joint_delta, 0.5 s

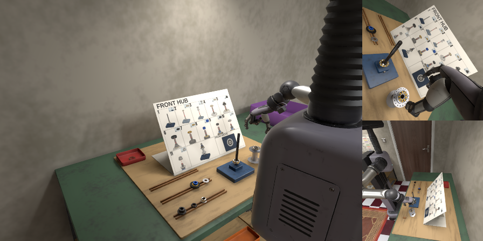R joints 111 110 72 100 -82 -59 -24, 383 -474 167, 0 1 -100, 98 20 0, 46, tips 13 0 102, 13 79 102, 5 37 62, -9 34 55. Torso joints 843. Base. Camera -14 341 549, 67 -65 -37, -70 -72 -1

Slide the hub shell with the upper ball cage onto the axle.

R493476380432575603354499t500501499i499499500m500500500r500500500 B500500500
